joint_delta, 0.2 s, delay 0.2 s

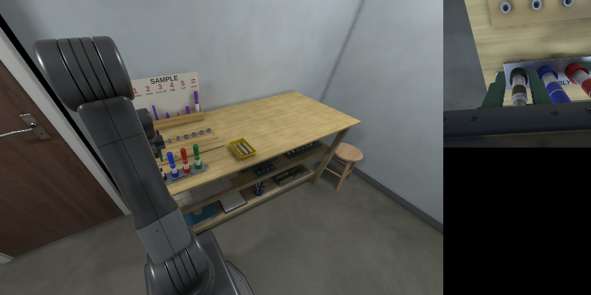R joints -7 32 91 0 56 8, 528 -12 929, 1 0 -100, -2 -100 0, 33. Torso joints 421. Base. Camera -93 -39 1471, 68 -35 -65, -46 -89 0

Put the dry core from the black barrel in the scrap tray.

R494447553503505504500 B500500500
